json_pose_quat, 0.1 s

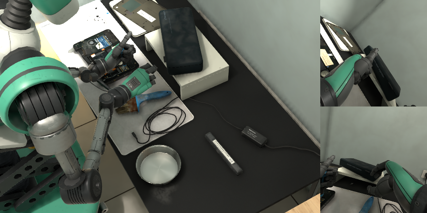R 533 52 146, 57 48 -67, 79 -7 61, 32, tips 15 23 125, 24 70 125, 6 70 125, -10 40 66, -21 39 59. L 571 174 129, 82 -57 2, -56 -82 -2, 0, tips 67 -95 80, 23 -42 60, 6 -41 60, -12 -35 47, -29 -43 57. Camera 126 -988 1412, 24 56 -79, 88 -47 -6
{"right": {"position": [0.533, 0.052, 0.146], "rotation": [0.053, 0.610, 0.679, 0.404], "gripper": 0.032, "thumb": [0.015, 0.023, 0.125], "index": [0.024, 0.070, 0.125], "middle": [0.006, 0.070, 0.125], "ring": [-0.010, 0.040, 0.066], "little": [-0.021, 0.039, 0.059]}, "left": {"position": [0.571, 0.174, 0.129], "rotation": [0.205, 0.668, -0.214, 0.683], "gripper": 0.000, "thumb": [0.067, -0.095, 0.080], "index": [0.023, -0.042, 0.060], "middle": [0.006, -0.041, 0.060], "ring": [-0.012, -0.035, 0.047], "little": [-0.029, -0.043, 0.057]}}

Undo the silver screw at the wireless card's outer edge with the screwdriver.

{"right": {"position": [0.534, 0.052, 0.145], "rotation": [0.053, 0.610, 0.680, 0.403], "thumb": [0.015, 0.023, 0.124], "index": [0.024, 0.069, 0.125]}, "left": {"position": [0.561, 0.168, 0.127], "rotation": [0.269, 0.639, -0.259, 0.673], "thumb": [0.065, -0.096, 0.079], "index": [0.023, -0.045, 0.056], "middle": [0.005, -0.044, 0.056], "ring": [-0.012, -0.038, 0.047], "little": [-0.029, -0.044, 0.056]}}
